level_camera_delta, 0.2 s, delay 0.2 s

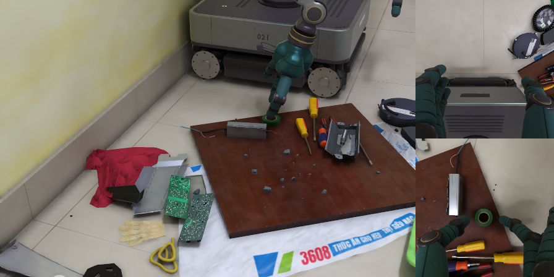R 196 869 1635, -32 95 5, 14 -1 99, 81, tips 0 -56 232, 37 164 207, 0 53 234, -37 164 206. L 684 625 1958, 0 100 0, -39 0 -92, 202, tips 0 120 232, 37 -117 234, 0 -117 234, -37 -117 234. Camera 963, -1 52 85, 100 3 0

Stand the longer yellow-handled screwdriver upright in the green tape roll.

R498520499500500500495t500503499i500498501m500496499r500499500 L500500500500500500500
